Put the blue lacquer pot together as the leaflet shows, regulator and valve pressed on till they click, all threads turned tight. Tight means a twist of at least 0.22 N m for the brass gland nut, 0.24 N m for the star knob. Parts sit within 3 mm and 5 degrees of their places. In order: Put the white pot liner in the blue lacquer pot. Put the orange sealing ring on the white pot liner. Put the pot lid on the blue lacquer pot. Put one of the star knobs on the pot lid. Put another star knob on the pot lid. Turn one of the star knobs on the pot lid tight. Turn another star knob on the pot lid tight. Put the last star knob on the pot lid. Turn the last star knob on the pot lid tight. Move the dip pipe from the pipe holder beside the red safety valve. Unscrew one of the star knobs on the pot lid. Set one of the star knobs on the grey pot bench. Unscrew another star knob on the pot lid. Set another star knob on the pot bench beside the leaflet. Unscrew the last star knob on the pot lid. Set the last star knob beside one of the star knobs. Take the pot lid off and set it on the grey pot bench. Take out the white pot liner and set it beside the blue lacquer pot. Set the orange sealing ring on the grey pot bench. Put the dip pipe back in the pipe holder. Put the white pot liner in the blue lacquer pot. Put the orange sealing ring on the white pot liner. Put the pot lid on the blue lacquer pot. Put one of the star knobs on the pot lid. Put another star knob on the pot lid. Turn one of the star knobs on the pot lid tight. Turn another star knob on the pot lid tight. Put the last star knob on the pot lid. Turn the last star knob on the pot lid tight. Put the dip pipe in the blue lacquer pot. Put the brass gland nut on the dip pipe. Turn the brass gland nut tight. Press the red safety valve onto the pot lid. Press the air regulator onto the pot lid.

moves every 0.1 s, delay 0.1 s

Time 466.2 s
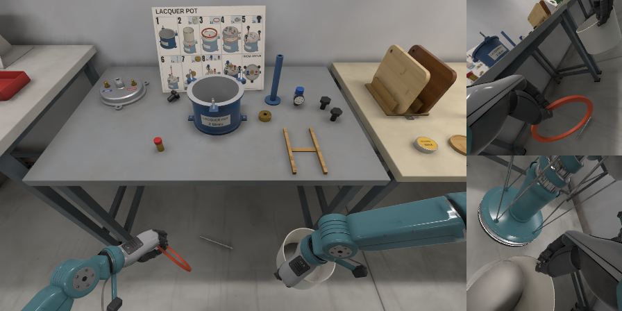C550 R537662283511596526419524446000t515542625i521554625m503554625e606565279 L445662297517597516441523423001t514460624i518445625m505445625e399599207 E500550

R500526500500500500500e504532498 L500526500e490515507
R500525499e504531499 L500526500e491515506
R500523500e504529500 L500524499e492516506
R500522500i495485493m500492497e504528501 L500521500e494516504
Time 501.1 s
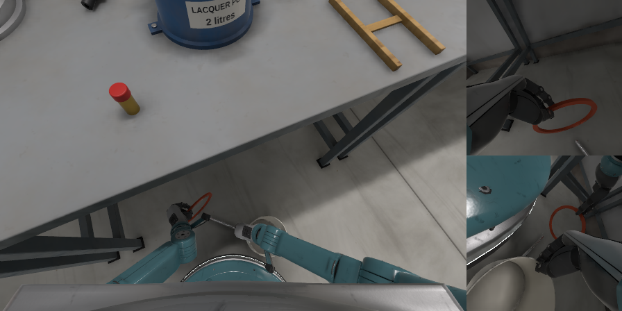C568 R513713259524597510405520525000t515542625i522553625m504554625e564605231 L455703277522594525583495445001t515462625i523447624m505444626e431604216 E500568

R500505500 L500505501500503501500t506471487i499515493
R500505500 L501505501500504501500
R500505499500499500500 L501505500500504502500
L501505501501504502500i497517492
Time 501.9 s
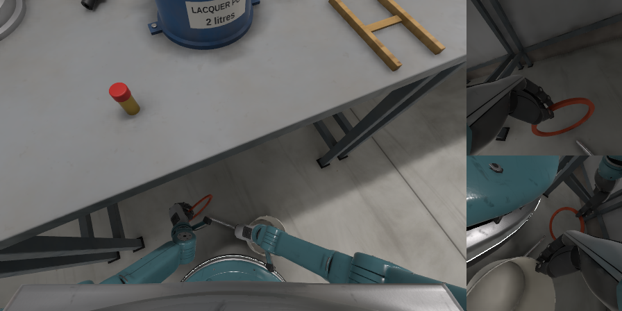C568 R513716259523597511405520524000t515542625i522553625m504554625e561605232 L456708278521595523577499436001t515462625i526448624m505445625e434605221 E500568

L500505500500502500500
L500505500t507471486i497516492
L500506500
L500505500
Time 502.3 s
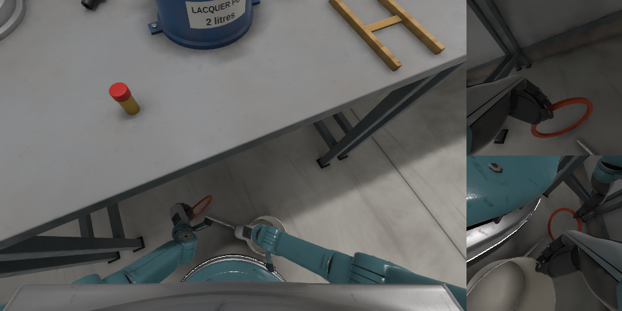C568 R513716259523597511405520524000t515542625i522553625m504554625e561605232 L456710278521595523575499434001t515462625i523447624m505445625e436605223 E500568

L500503500
hold
hold
hold
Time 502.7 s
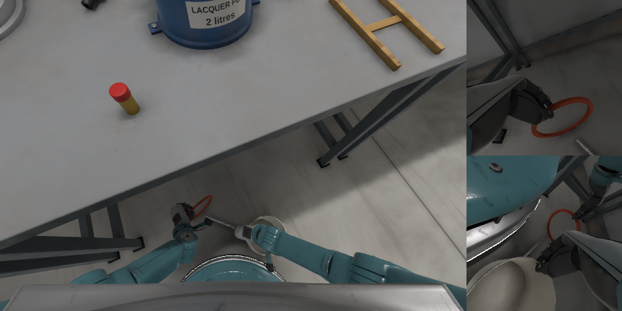C568 R513716259523597511405520524000t515542625i522553625m504554625e561605232 L456711278521595523575499434001t516462624i524447624m505445625e437605224 E500568

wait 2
R499500499
R499501498
R499502497
R499503497
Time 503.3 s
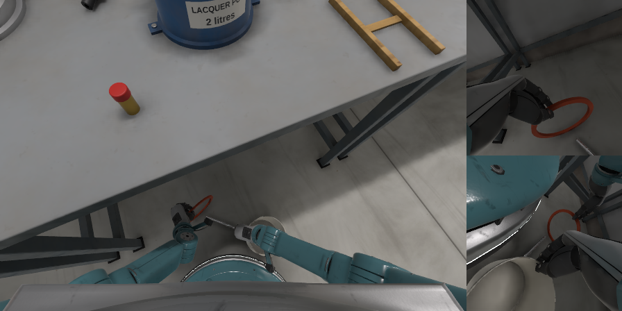C568 R512717258523597511405520524000t515542625i522553625m504554625e560605232 L456711278521595523575499434001t516462624i524447624m505445625e437605224 E500568

R499504498
R500505499
R500505500
R500505500
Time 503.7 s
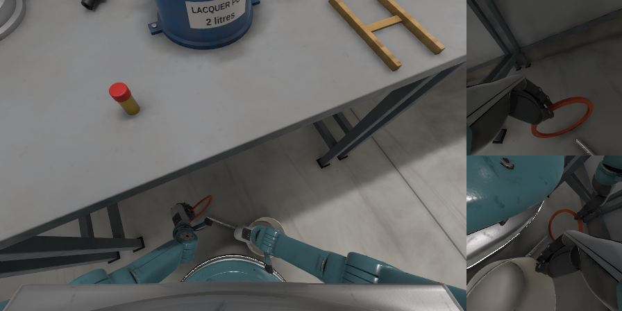C568 R512718258523597511405520524000t515542625i522553625m504554625e557605233 L456711278521595523575499434001t516462624i524447624m505445625e436605224 E500568

hold
hold
hold
hold
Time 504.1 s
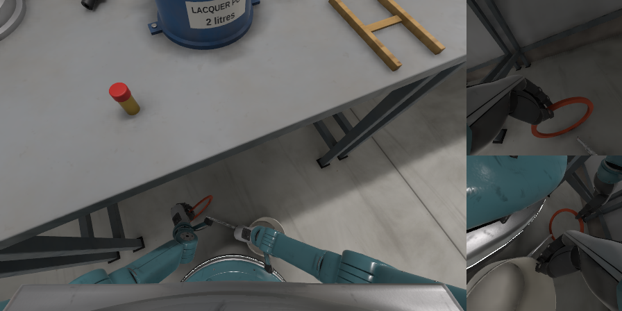C568 R512719258523597511405520524000t515542624i522553625m504554625e555605233 L456711278521595523575499434001t516462624i524447624m505445625e436605224 E500568

hold
L501500500
L503500499500500501500
L505499498501501501500
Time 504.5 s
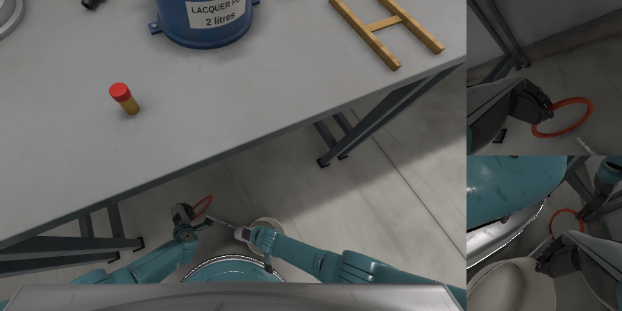C568 R512719258523597511405520524000t515542624i522553625m504554625e556605233 L456711278521595523575499434001t516462624i524447624m505445625e437605224 E500568

L505499498500501500500
L505500499
L506500499499500499500t507471487
L506500499498501498500
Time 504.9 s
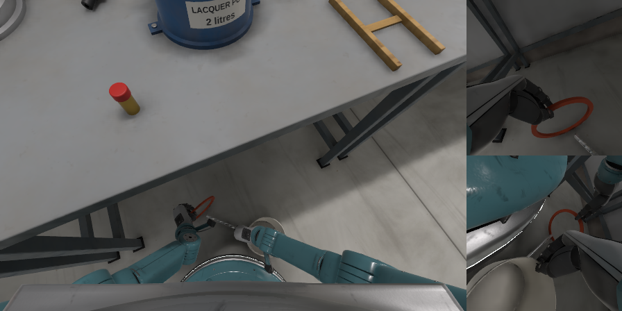C568 R512719258523597511405520524000t515542625i522553625m504554625e555605233 L459711277521595522575499434001t516462624i524447624m505445625e438605224 E500568

L506500499498501498500
L505501499
L506501499499500498500
L506500499498501498500
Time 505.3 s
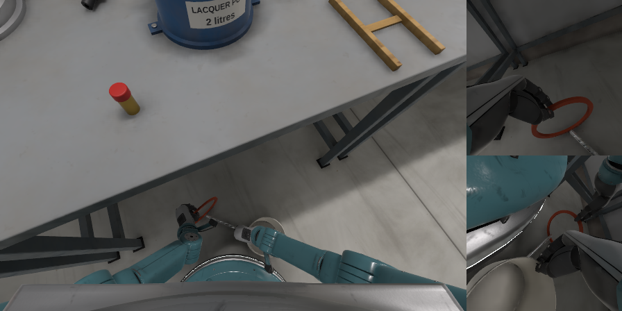C568 R512719258523597511405520524000t515542624i522553625m504554625e556605233 L461711277524595520574496433001t516462625i524447624m505445625e439605224 E500568

L505500499498501498500
L505500499
L506500500499500498500
L506500500498501498500t507470486
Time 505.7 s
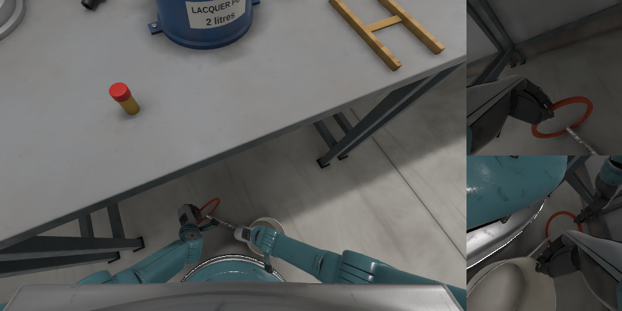C568 R512719258523597511405520524000t515542625i522553625m504554625e555605233 L464711276526595518573492432001t516462625i524447624m505445625e439605224 E500568

L505501499498501498500
L505501499
L505500499499500499500
L505500499498501498500
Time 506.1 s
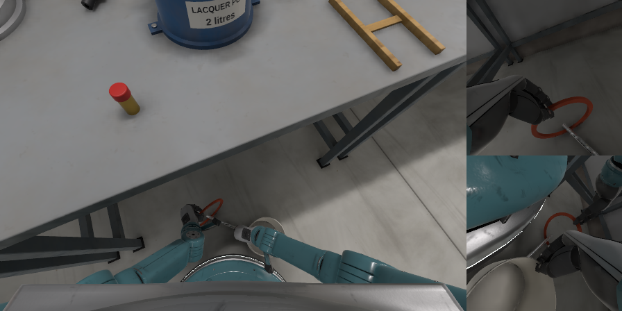C568 R512719258523597511405520524000t515542625i522553625m504554625e555605233 L466712276528595515573489432001t516462625i524447624m505445625e439605224 E500568

L505501499
L506501499498501499500
L506500500498500498500
L506500499498500498500
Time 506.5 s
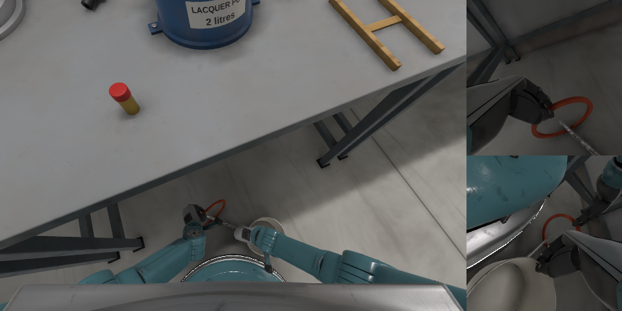C568 R512719258523597511405520524000t515542625i522553625m504554625e556605233 L468712276531594512572485432001t516462625i524447624m505445625e440605224 E500568

L505501499
L506501499499501499500
L506501500499501498500
L506501500498501498500
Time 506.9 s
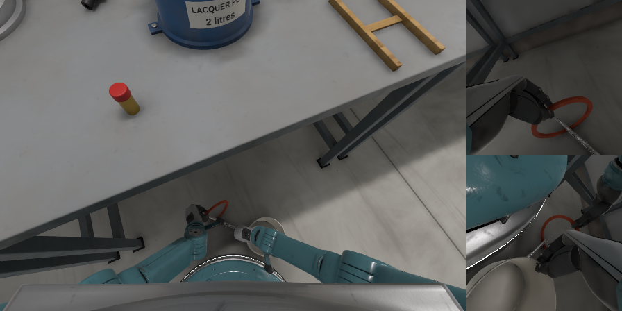C568 R512719258523597511405520524000t515542625i522553625m504554625e556605233 L471712275533594510570483431001t516462625i524447624m505445625e441605224 E500568

L505501500498500498500
L505500499
L505500499499501499500
L505501499498501498500
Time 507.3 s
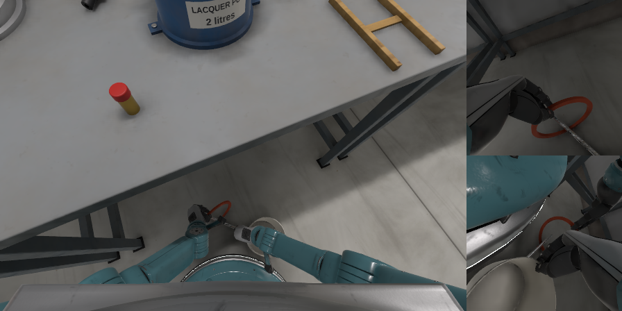C568 R512719258523597511405520524000t515542625i522553625m504554625e555605233 L473713275535593508570480431001t516462625i524447624m505445625e442605225 E500568

L506501500
L506501500499500499500
L506501499499501499500
L505500498
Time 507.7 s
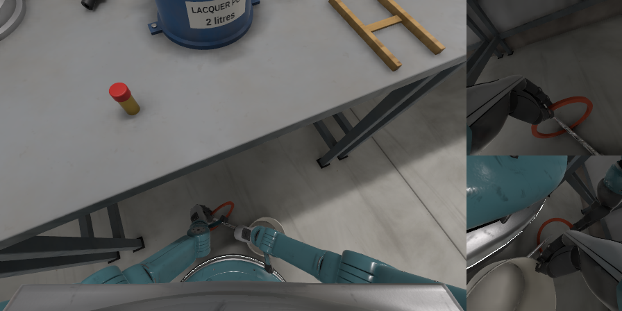C568 R512719258523597511405520524000t515542624i522553625m504554625e556605233 L476713274537593506569477431001t516462625i524447624m505445625e443605226 E500568

L505500498
L505500497
L505500498
L505500498
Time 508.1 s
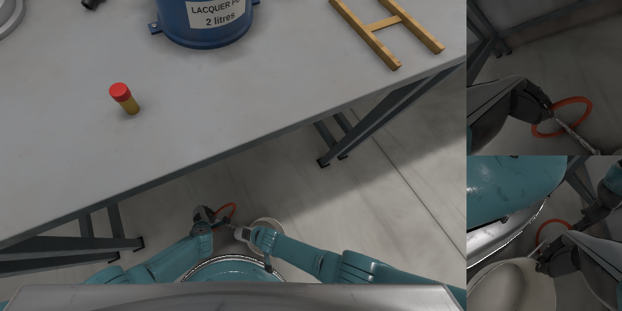C568 R512719258523597511405520524000t515542625i522553625m504554625e556605233 L478713273537593506568477431001t516462625i524447624m505445625e445605225 E500568

L505500498e501500505
L505500498e500500505
L504500498e501500504
L504500499e501500503
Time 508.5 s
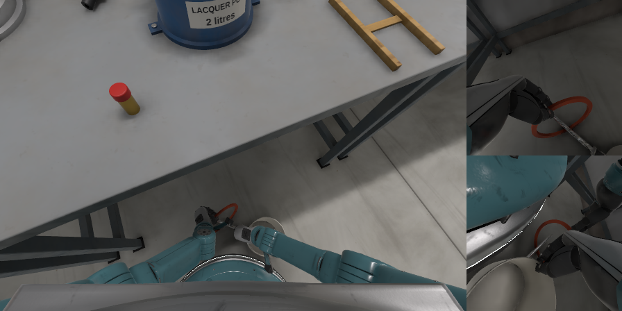C568 R512719258523597511405520524000t515542625i522553625m504554625e555605233 L480713273537593506568477431001t516462625i524447624m505445625e445605227 E500568

hold
hold
hold
hold
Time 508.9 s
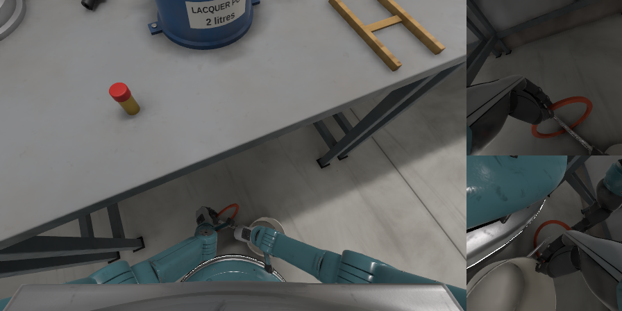C568 R512719258523597511405520524000t515542625i522553625m504554625e555605233 L480713273537593506568477431001t516462625i524447624m505445625e445605228 E500568

hold
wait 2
L500499500
L502499499t508470486
L503499499
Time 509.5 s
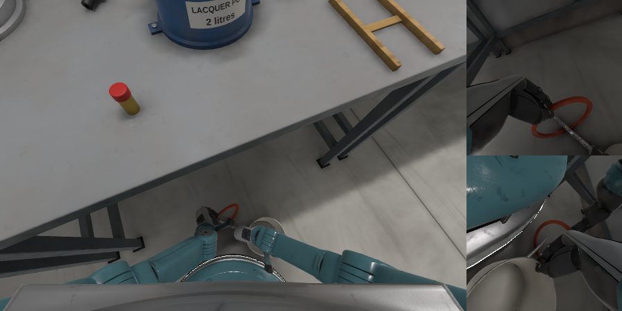C568 R512719258523597511405520524000t515542624i522553625m504554625e555605233 L480713272537593506568477431001t516462625i524447624m505445625e445605227 E500568

L504500499
L504500499
L504500499e501500504
L503500498e499500504
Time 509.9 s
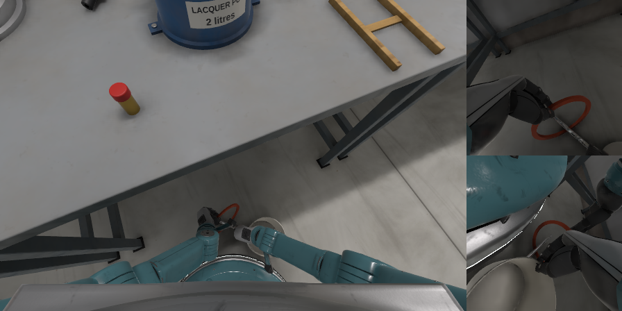C568 R512719258523597511405520524000t515542624i522553625m504554625e555605233 L482713272537593506568477431001t517462625i524446625m505446625e446605228 E500568

L502500498e500500504
L504500499e501500503
L504500499e502500503
L504500499e502500503
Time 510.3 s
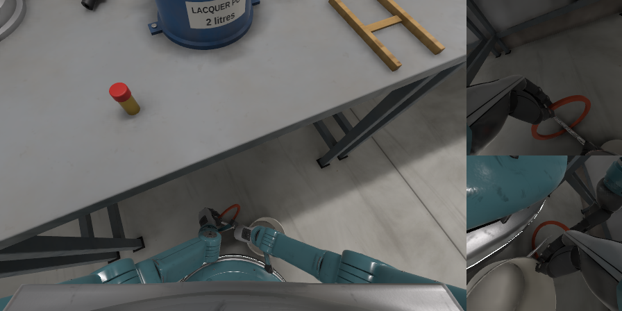C568 R512719258523597511405520524000t515542625i522553625m504554625e556605233 L484713271537593506568477431001t517462625i524446625m505446625e447605229 E500568

L503499499e501499503
L503499498e501500502
L503500498e501500502
L504500499e501500502
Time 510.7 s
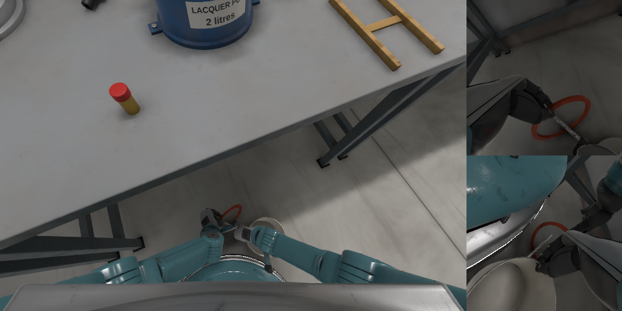C568 R512719258523597511405520524000t515542624i522553625m504554625e555605233 L485713270537593506568477431001t517462625i524446625m505446625e447604230 E500568

L504499499e501500502
L504499499e501499502
L503499499e501499503
L503499499e501500502
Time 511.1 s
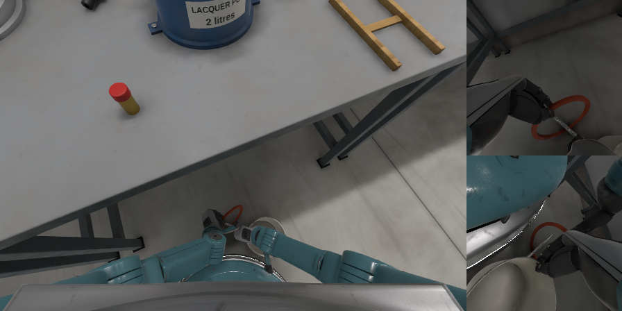C568 R512719258523597511405520524000t515542625i522553625m504554625e555605233 L486712270537593506568477431001t517462625i524446625m505446625e448604231 E500568

L503499498e501500502
L504499499e501500502
hold
L501500500
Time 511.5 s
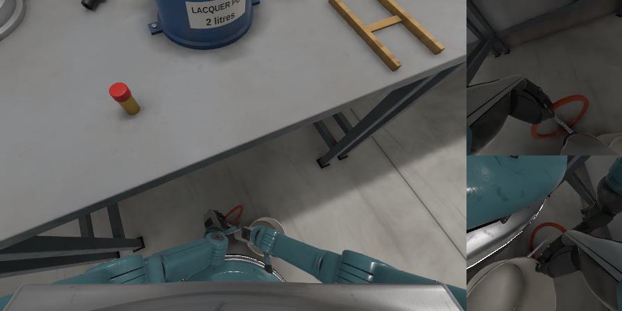C568 R512719258523597511405520524000t515542624i522553625m504554625e555605233 L488712270537593506568477431001t517462625i524446625m505446625e448604232 E500568

hold
hold
Lt506469485m500508496
hold
hold
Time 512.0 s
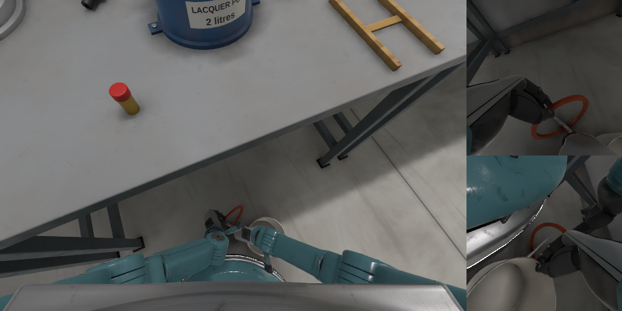C568 R512719258523597511405520524000t515542625i522553625m504554625e555605233 L488712270537593506568477431001t517462625i524446625m505446625e449604232 E500568

hold
L500500500499500499500
L500499500499500498500
L500499499499500498500
L501500499499500498500
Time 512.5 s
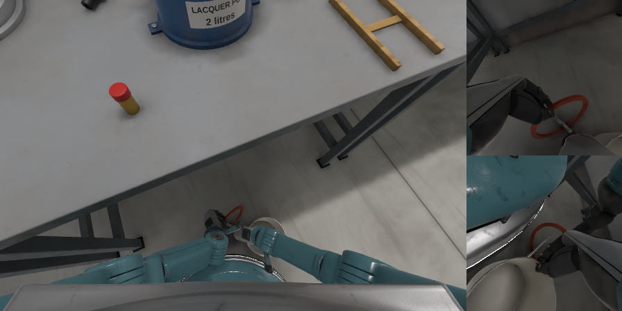C568 R512719258523597511405520524000t515542624i522553625m504554625e556605233 L488712269538592505568475431001t517462625i524446625m505446625e447604232 E500568

L501500500499500497500
hold
L501500500499500498500
L501500500499500498500
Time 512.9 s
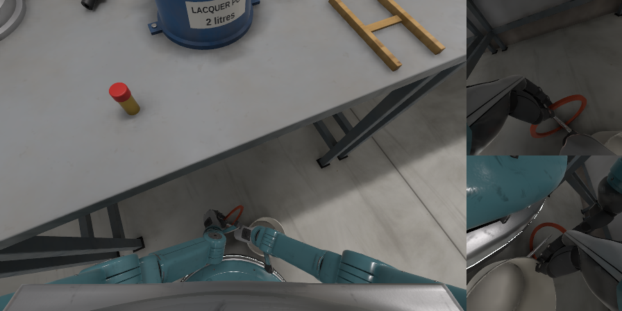C568 R512719258523597511405520524000t515542625i522553625m504554625e556605233 L488712269541591504567473431001t517462625i524446625m505446625e446605232 E500568

L500500500500500498500
L500500499500500498500
L501500499499500497500
hold
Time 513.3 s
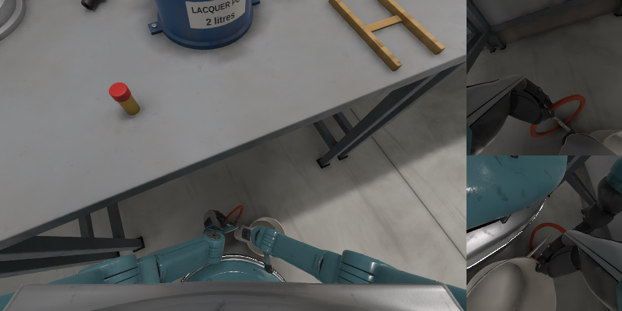C568 R512719258523597511405520524000t515542625i522553625m504554625e556605233 L489712269543590503567471431001t517462625i524446625m505446625e445605232 E500568

R500499501 L500500500499500498500e495500504
L501500500499500498500
L501500500499500498500
L501500499499500498500
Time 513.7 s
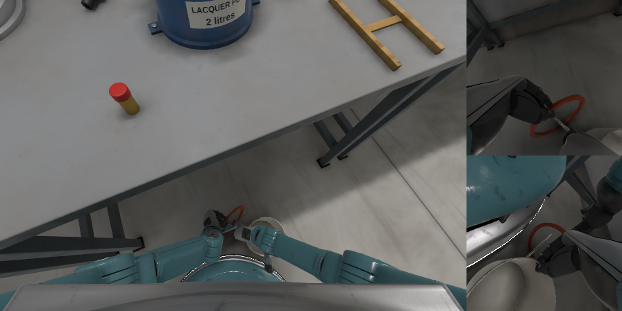C568 R512719258523597511405520524000t515542625i522553625m504554625e556605233 L489712269546589502566467432001t517462625i524446625m505446624e444605233 E500568

Lt505469485m500507497
hold
hold
hold
